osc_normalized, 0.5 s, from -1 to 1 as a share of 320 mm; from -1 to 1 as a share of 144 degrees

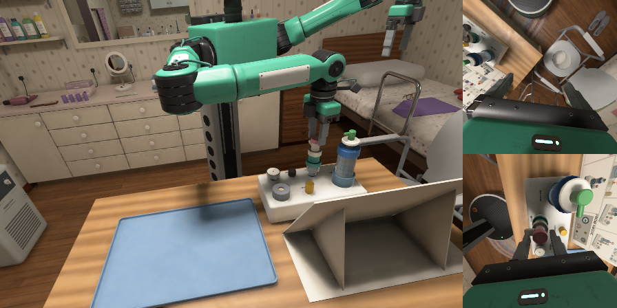R 568 -118 215, 0 0 -100, 92 -39 0, 42. L 597 213 414, 0 0 -100, 0 100 0, 110. Base. Camera 928 -697 579, -69 49 -53, 62 78 -8

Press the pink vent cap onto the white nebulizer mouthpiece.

[-0.001, -0.001, 0.101, 0.000, 0.000, 0.000, 0.19, 0.000, 0.000, 0.000, 0.000, 0.000, 0.000, -1.00, 0.000, 0.000, 0.000]
